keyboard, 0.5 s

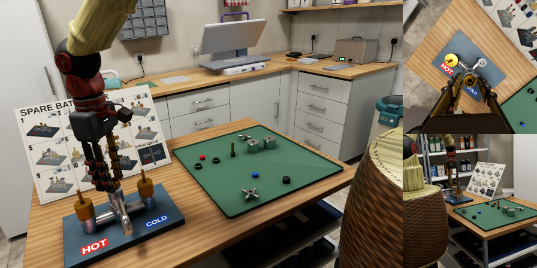R -243 339 514, 0 100 0, 29 0 96, 41. Base. Camera 486, -3 42 91, 100 7 0

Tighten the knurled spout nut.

> d1 q56
